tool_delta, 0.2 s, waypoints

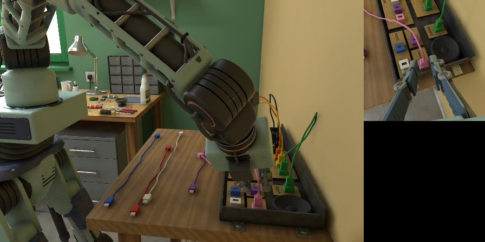R 141 285 522, 34 75 57, 94 -21 -28, 24. Base. Camera 384, 0 29 96, 100 1 0

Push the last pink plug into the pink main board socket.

R505475481483497502500 B500500500
